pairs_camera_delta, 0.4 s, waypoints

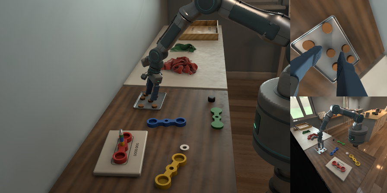R 21 -19 1523, -19 78 60, -41 -61 68, 47. Base. Camera 725, -6 -89 -45

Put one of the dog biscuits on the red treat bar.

position x=+0 y=+3 z=+2 rotation rx=+0.2 ry=+0.3 rz=+0.0 | base forward=+0 left=+0 turn_left=+0.0
